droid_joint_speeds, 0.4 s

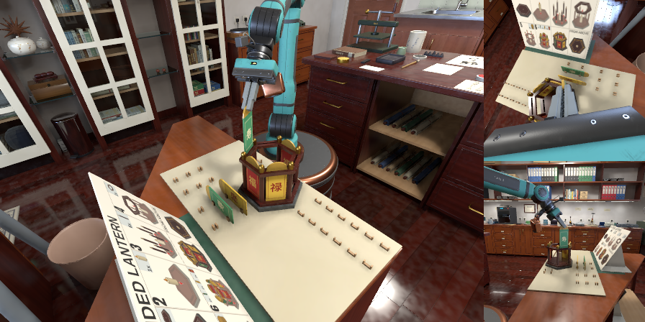R joints -25 -14 115 -8 39 -167, 606 227 287, 62 18 -76, 29 -96 0, 3. Base. Camera 1069 625 546, -59 -55 -58, -65 76 -5

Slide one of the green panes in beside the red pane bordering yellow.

[0.00, 0.00, 0.02, 0.00, -0.02, 0.00, 1.00, 0.000, 0.000, 0.000]
